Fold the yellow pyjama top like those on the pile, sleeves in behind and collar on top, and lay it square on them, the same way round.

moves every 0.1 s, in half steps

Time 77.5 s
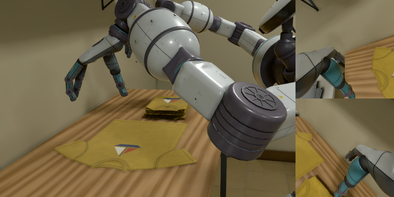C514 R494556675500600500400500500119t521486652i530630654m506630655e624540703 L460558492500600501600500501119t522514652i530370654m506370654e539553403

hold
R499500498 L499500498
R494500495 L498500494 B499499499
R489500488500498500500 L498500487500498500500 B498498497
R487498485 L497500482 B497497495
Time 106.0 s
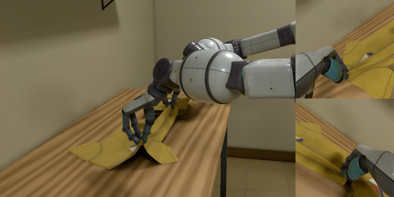C514 R520605618500600500405500531000t521546654i532562655m506563654e615561703 L487604521499600500595501468000t521457654i528438654m507438654e584539422

R502478499 L502478499
R503474500 L504474499
R503466500 L504466499
R503460500 L503460498
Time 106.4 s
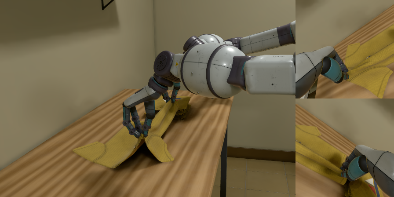C514 R521598618500600500405500531000t521546654i532562655m506563654e615559703 L488598520499600500595501468000t521457654i528438654m507438654e585537422

R503454498e492472503 L502452499
R505450497 L504450499
R504446499 L504448499
R506448498 L506448498
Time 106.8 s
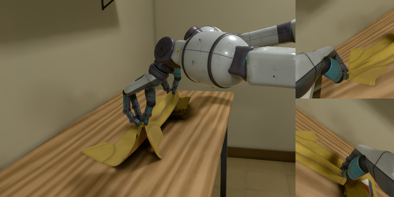C514 R522588618500600500405500531000t521546654i532562655m506563654e613554704 L489588520499600500595501468000t521457654i528438654m507438654e585535421

R503444498 L504444499
R506446498e490470500 L504446499
R504446499e491468501 L503446498
R504446499e490470500 L503446498
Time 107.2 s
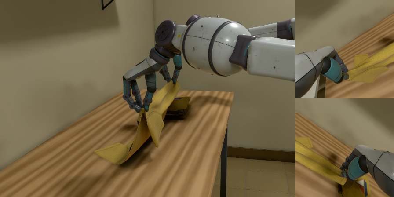C514 R523576618500600500405500531000t521546654i532562655m506563654e611548704 L490576520499600500595501468000t521457654i528438654m507438654e585532421

R503448498e490472500 L506448498
R503446498 L504446499
R504446499 L503446498e495482503
R504446499 L504446499
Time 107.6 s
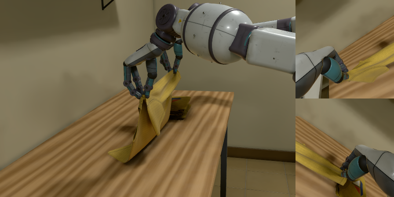C514 R524565617500600500405500531000t521546654i532562655m506563654e609542704 L491565519499600500595501468000t521457654i528438654m507438654e585530421

R506448498 L506446498
R506446498 L506446498500500497500
R503446498 L503446498
R503446498 L504448499
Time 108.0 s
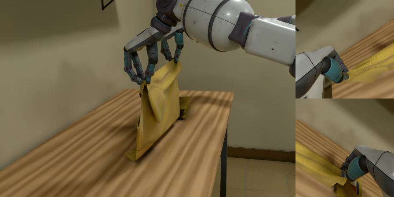C514 R525553617500600500405500531000t521546654i532562655m506563654e608536703 L492553519500600500595500468000t521457654i528438654m507438654e584527421

R504446499e493466497 L504448499
R506448498e494462499 L504446499
R504446499e498446501 L504444499
R503448498e502436503 L506446498
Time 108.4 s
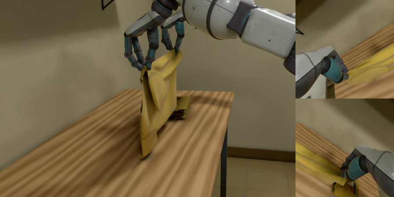C514 R526542617500600500405500531000t521546654i532562655m506563654e606528702 L493542519500600500595500468000t521457654i528438654m507438654e582525423

R504450499e501448502 L503452498
R506458498e500466500 L503458498
R502464499e499472498 L502466499
R500466500e503466500 L503468500
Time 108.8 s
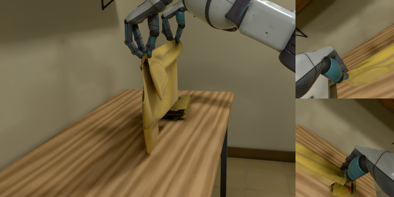C514 R526533616500600500405500531000t521546654i532562655m506563654e607518702 L494533518500600500595500468000t521457654i528438654m507438654e581523424

R503480500e508466504 L503480500
R502482499e508466504 L502482499
R502492499 L502490499
hold
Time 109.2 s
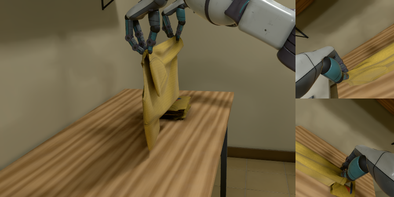C514 R527531616500600500405500531000t521546654i532562655m506563654e608513703 L494530518500600500595500468000t521457654i528438654m507438654e580522425

hold
hold
hold
hold
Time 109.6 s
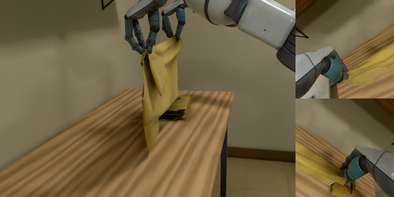C514 R527531616500600500405500531000t521546654i532562655m506563654e608513703 L494530518500600500595500468000t521457654i528438654m507438654e580522425

hold
hold
hold
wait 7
R495502503 L494504502
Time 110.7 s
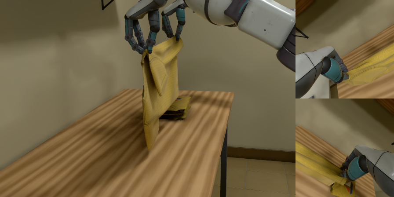C514 R527531616500600500405500531000t521546654i532562655m506563654e608513703 L494530518500600500595500468000t521457654i528438654m507438654e580522425

R489506505 L488508504
R482512505 L483512507
R476518507 L477516509
R471522511 L471522511
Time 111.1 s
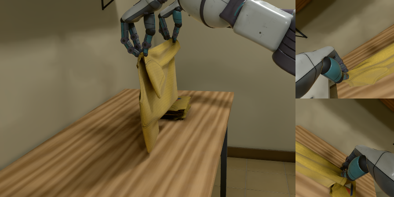C514 R522534617500600500405500531000t521546654i532562655m506563654e607514703 L490533520500600500595500468000t521457654i528438654m507438654e578523427

R466524511 L466526511e486502512
R462528512 L462530512
R459532514 L458530513
R457534515 L456534514
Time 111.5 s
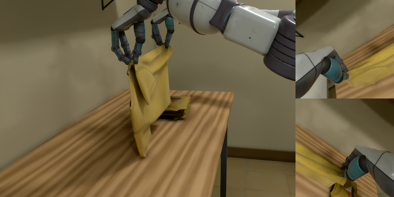C514 R514540620501600500405500531000t521546654i532562655m506563654e606518702 L482539523501600500595499468000t521457654i528438654m507438654e574524430

R455532517e495514496 L454534515500500503500
R455534517e494514495 L456534514
R457534515e494516495 L459534514
R459534514e493516493 L459532514
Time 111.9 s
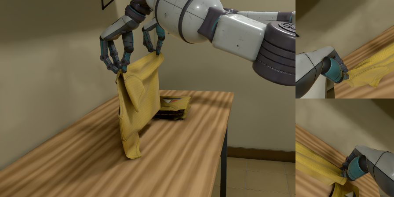C514 R505547623501600500405501531000t521546654i532562655m506563654e604521700 L472547526500600500595500468000t521457654i528438654m507438654e569527435

R459534514e491518491 L457534515
R457534515e491518491 L456534514
R459536514e490516490 L458536513
R459538514e490518490 L459538511
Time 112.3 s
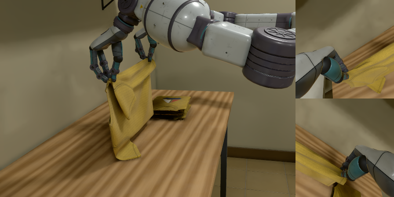C514 R496555626501600500405501531000t521546654i532562655m506563654e602525698 L463554529500600500595500468000t521457654i528438654m507438654e565530440

R459534514e489516488 L459534514
R459534514e493516490 L459534514
R459536514 L459534514
R459538514 L460538513
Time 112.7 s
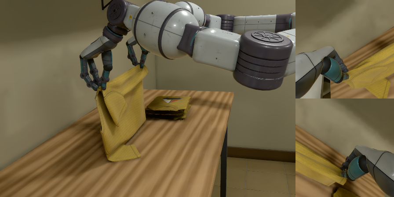C514 R487562629501600500405501531000t521546654i532562655m506563654e600528695 L454562532500600500595500468000t521457654i528438654m507438654e560532446

R460538513 L460540513
R460534513 L459536511
R460536513 L460534513
R462538515 L460538513e480510531
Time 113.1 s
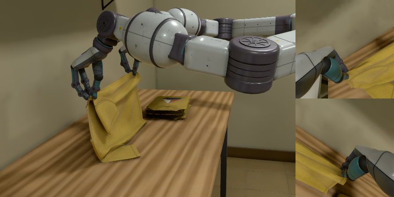C514 R478570632501600500405501531000t521546654i532562655m506563654e597532692 L445570534500600500595500468000t521457654i528438654m507438654e556535452

R462538515 L460538513e482508530
R465534512 L464534511e484506526
R468530510e491508487 L469530512e487512526
R474526508e492504489 L474524508e489510522
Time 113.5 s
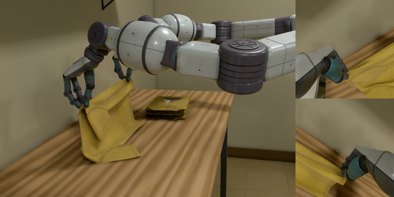C514 R470577635501600500405501531000t521546654i532562655m506563654e594535688 L438577537500600500595500468000t521457654i528438654m507438654e552537459

R480520507 L479518508
R485518506 L485516503
R489510505 L491512504
R494504502 L494506502
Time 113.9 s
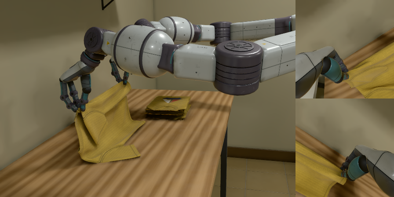C514 R467580636500600500405500531000t521546654i532562655m506563654e593536686 L435580538500600500595500468000t521457654i528438654m507438654e551539462

hold
hold
hold
hold
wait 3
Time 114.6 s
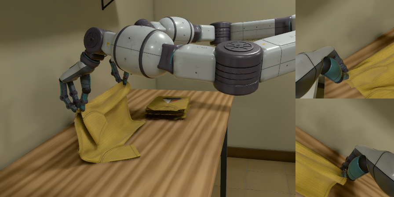C514 R467580636500600500405500531000t521546654i532562655m506563654e593536686 L435580538500600500595500468000t521457654i528438654m507438654e551539462

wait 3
R504502499 L504502499
R510504498500500503500 L509502496501500502500
R517506496501500504500 L515504494501500504500
R520506493502500506500 L520506493502500506500
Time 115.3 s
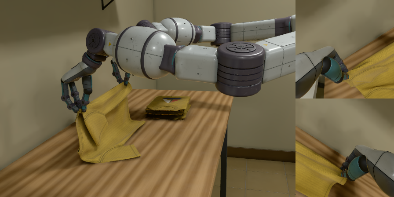C514 R469581635498600500405498531000t521546654i532562655m506563654e594537688 L436581537498600500595502468000t521457654i528438654m507438654e552539459

R523508491503500508500 L524510493503500508500
R528514490504500509500 L528514490503500508500
R532518490504500509500 L529518489504500509500
R534520489504500512500e523514526 L531520488504500512500
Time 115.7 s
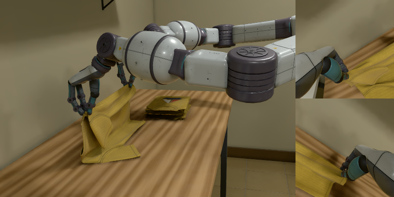C514 R474584633492600503405491531000t521546654i532562655m506563654e599541692 L442583536492600502595509469000t521457654i528438654m507438654e557542452

R532522490505500514500 L532524487506500515500
R532526490505500514500 L534526489506500515500
R530530491506500515500 L532530490506500515500
R529532492507500517500 L530530491507500517500
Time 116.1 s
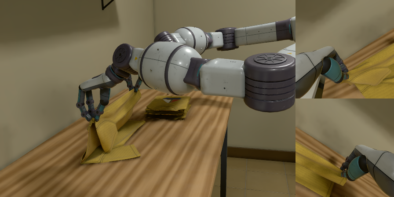C514 R481589631480598507407479531000t521546654i532562655m506563654e604545697 L448588534480598506593521469000t521457654i528438654m507438654e565545442

R528532490505500518500 L528534490507500517500
R529532489505500518500e523528516 L528534490505500518500
R529534489506500515500e521526512 L528534490505500518500
R529534492506500515500e520528511 L529532489506502515500
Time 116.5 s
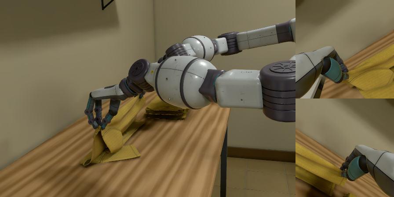C514 R486595629468594511411466530000t521546654i532562655m506563654e609551700 L454595532467594510589534471000t521457654i528438655m507438654e573549434

R528532490506500515500e520530508 L529534489506502515500e532510473
R528534490506500515500e519532506 L528534490506500515500e532510475
R528530490505500514500 L528532490505500514500
R529536492505500514500 L528536490505500514500
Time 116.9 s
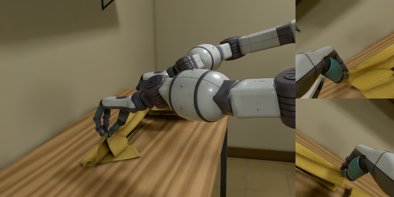C514 R492602628457589514415455528000t521546654i532562655m506563654e613558702 L459602530457589514585545472000t521457654i528438655m507438654e580551429

R526532492505500514500 L528534490505500514500
R526534492505500514500 L528534490505500514500
R528532490505500514500e516528501 L526530492505500514500
R528534490504500512500e513524501 L528534490504500512500
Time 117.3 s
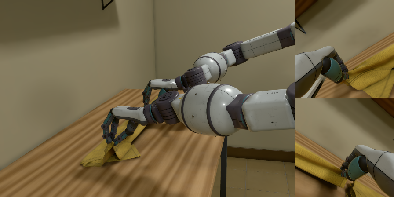C514 R497609626448584517420446526000t520546654i532562655m506563654e617565703 L465608528448584517580554474000t521457654i528438655m507438654e586556425

R526532492504500509500 L528532490502500510500
R526530492502500506500 L528530490503500508500
R526526492501500504500 L526526492
R524522493502500503500 L521522492501500502500
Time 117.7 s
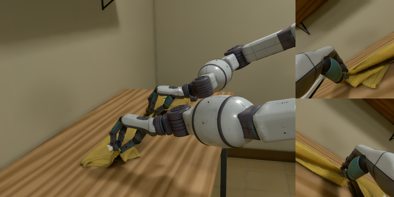C514 R503615624444581518423441525000t520546654i532562655m506563654e620570703 L470614526444581519577559475000t521457654i528438655m507438654e591559422

R520518493 L518518495500500503500
R517516496 L515516494
R512510496 L514512495
R509506499e500500500 L509508496
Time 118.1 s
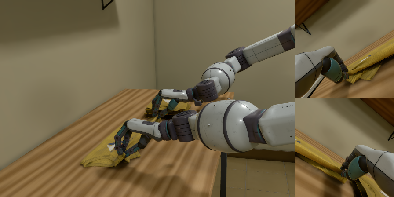C514 R506618623443580519424440525000t520546654i532562655m506563654e622573702 L474617525443580519576560475000t521457654i528438655m507438654e594560421

R504504499e499498498
Re499498498 L502502499
hold
hold
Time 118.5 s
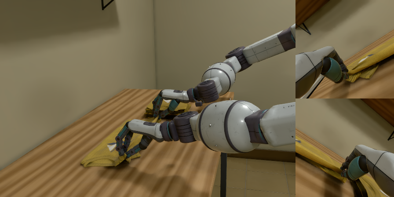C514 R507618623443580519424440525000t520546654i532562655m506563654e622572702 L474618525443580519576560475000t521457654i528438655m507438654e594560421

R500500500
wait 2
R504504499 L503504498
R510508498 L508508497
R515512494 L515512494
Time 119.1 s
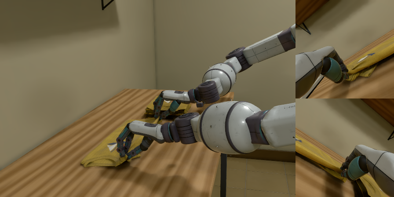C514 R508619622443580519424440525000t520546654i532562655m506563654e622573702 L476619524443580518576560475000t521457654i528438655m507438654e594560421

R520514493 L520512493
R521512492501500502500 L521512492
R523510494e506506501 L523510494e509490491
R521508492e504502502 L523508494e508488490
